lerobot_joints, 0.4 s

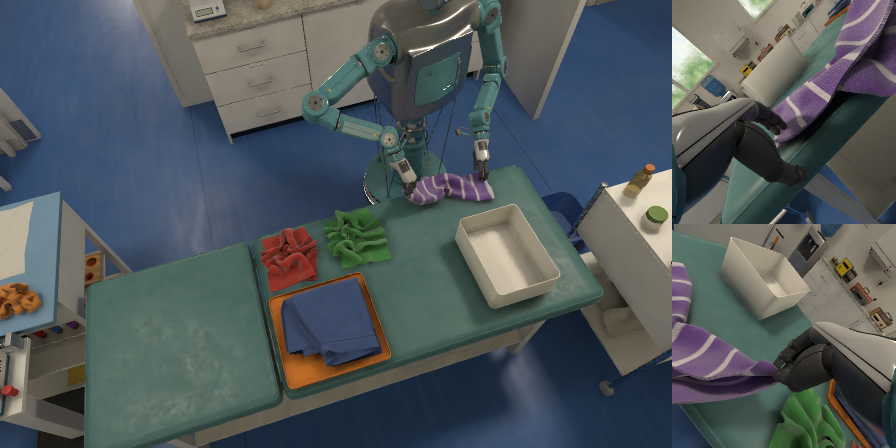R joints 51 79 -69 127 33 -53 63, 431 -325 854, 0 0 -100, 100 4 0, 1, tips 14 41 123, 21 56 125, 3 58 126. L joints 13 23 -52 101 -19 -41 47, 430 47 705, 28 -13 -95, -87 38 -31, 69, tips 15 -7 124, 21 -91 125, 4 -92 125. Torso joints 289. Base. Camera 1273 -982 2253, -50 21 -84, 48 88 -7
{"right_j1.pos": 50.6, "right_j2.pos": 78.7, "right_j3.pos": -69.2, "right_j4.pos": 127.3, "right_j5.pos": 33.0, "right_j6.pos": -53.3, "right_j7.pos": 63.2, "right_grip.pos": 1, "right_thumb_x.pos": 14.3, "right_thumb_y.pos": 41.2, "right_thumb_z.pos": 122.7, "right_index_x.pos": 21.4, "right_index_y.pos": 56.4, "right_index_z.pos": 125.2, "right_middle_x.pos": 3.5, "right_middle_y.pos": 57.5, "right_middle_z.pos": 125.7, "left_j1.pos": 13.0, "left_j2.pos": 22.9, "left_j3.pos": -51.7, "left_j4.pos": 101.2, "left_j5.pos": -18.7, "left_j6.pos": -40.6, "left_j7.pos": 46.6, "left_grip.pos": 71, "left_thumb_x.pos": 15.3, "left_thumb_y.pos": -7.4, "left_thumb_z.pos": 124.4, "left_index_x.pos": 21.1, "left_index_y.pos": -90.6, "left_index_z.pos": 125.3, "left_middle_x.pos": 3.9, "left_middle_y.pos": -91.5, "left_middle_z.pos": 125.2, "t1.pos": 289.0, "forward.pos": 0.0, "left.pos": 0.0, "turn_left.pos": 0.0}

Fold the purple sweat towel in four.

{"right_j1.pos": 50.6, "right_j2.pos": 78.7, "right_j3.pos": -69.2, "right_j4.pos": 127.3, "right_j5.pos": 33.0, "right_j6.pos": -53.3, "right_j7.pos": 63.2, "right_grip.pos": 0, "right_thumb_x.pos": 19.2, "right_thumb_y.pos": 68.2, "right_thumb_z.pos": 109.6, "right_index_x.pos": 19.6, "right_index_y.pos": 35.8, "right_index_z.pos": 115.2, "right_middle_x.pos": 4.4, "right_middle_y.pos": 45.7, "right_middle_z.pos": 119.9, "left_j1.pos": 8.9, "left_j2.pos": 22.8, "left_j3.pos": -49.5, "left_j4.pos": 101.0, "left_j5.pos": -25.5, "left_j6.pos": -35.4, "left_j7.pos": 49.6, "left_grip.pos": 59, "left_thumb_x.pos": 15.4, "left_thumb_y.pos": -11.8, "left_thumb_z.pos": 124.3, "left_index_x.pos": 21.1, "left_index_y.pos": -81.6, "left_index_z.pos": 125.2, "left_middle_x.pos": 3.9, "left_middle_y.pos": -84.8, "left_middle_z.pos": 125.2, "t1.pos": 288.9, "forward.pos": 0.1, "left.pos": -0.1, "turn_left.pos": 0.0}
